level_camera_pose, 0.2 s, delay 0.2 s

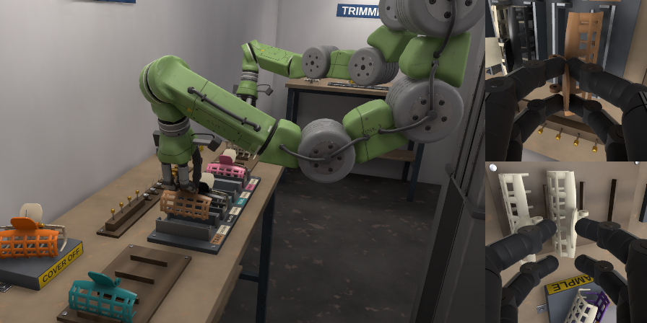R 18 362 1355, -9 94 -33, -25 -34 -91, 15, tips 18 -15 147, 18 16 147, -18 15 147, -18 -15 147. L -109 353 788, 9 94 33, -24 34 -91, 0, tips 19 6 146, 18 -7 146, -18 -7 145, -18 6 146. Base. Camera 1333, 2 35 94, 100 -4 0
R505591589491594467475466409015t500500500i500500500m500500500r500500500 L473588447509594533476534409000t500500500i500500500m500500500r500500500 B500500500

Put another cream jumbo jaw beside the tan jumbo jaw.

R504595586491594467476466409015i500501500 L472592446t500484491i500524486m500521488r500478488
